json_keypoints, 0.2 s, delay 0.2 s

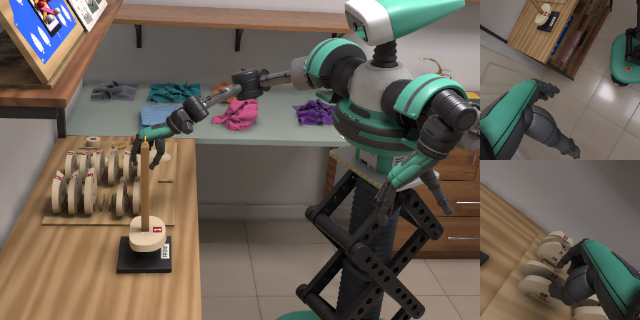R 618 -287 172, 22 -8 -97, 90 -37 23, 18, tips 15 23 124, 15 70 126, 7 44 74, -10 40 66, -21 39 59. L 338 494 362, -23 27 -93, -60 72 36, 96, tips 15 12 123, 21 -106 124, 4 -106 125, -13 -107 122, -28 -104 102. Base. Camera 1141 1220 910, -44 -80 -41, -88 46 6
{"right": {"points": [591.7, -278.1, 288.3, 600.5, -280.3, 167.1, 635.0, -294.7, 176.0], "thumb": [15.2, 23.4, 124.1], "index": [15.0, 70.2, 125.5], "middle": [6.7, 43.5, 74.3], "ring": [-9.8, 40.2, 65.8], "little": [-21.0, 39.4, 59.3]}, "left": {"points": [365.8, 461.7, 474.2, 303.5, 535.9, 382.7, 372.7, 452.5, 341.5], "thumb": [15.1, 12.0, 123.1], "index": [21.1, -105.7, 124.2], "middle": [4.0, -106.2, 125.3], "ring": [-12.5, -106.9, 121.6], "little": [-28.1, -104.4, 102.2]}, "base": [0.0, 0.0, 0.000]}

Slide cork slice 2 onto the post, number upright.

{"right": {"points": [621.4, -328.7, 263.6, 605.5, -320.8, 143.3, 641.5, -335.8, 143.9], "thumb": [15.3, 22.8, 124.9], "index": [14.9, 70.2, 125.5], "middle": [6.7, 43.5, 74.4], "ring": [-9.9, 40.3, 65.4], "little": [-21.6, 39.4, 59.4]}, "left": {"points": [366.0, 461.7, 474.3, 303.7, 535.9, 382.8, 372.9, 452.4, 341.5]}, "base": [0.0, 0.1, 0.000]}
